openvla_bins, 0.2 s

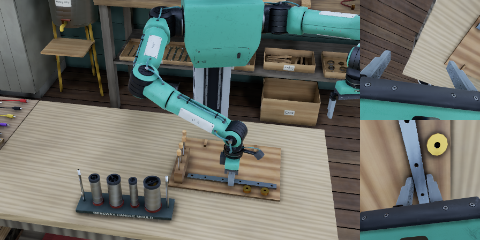R 187 215 1605, 1 81 58, -19 58 -80, 26. L 573 -23 1511, 1 81 59, -100 5 -6, 110. Camera 1923, -1 -81 -59

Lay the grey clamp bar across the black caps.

128 128 128 128 128 128 0 128 128 128 128 128 128 255
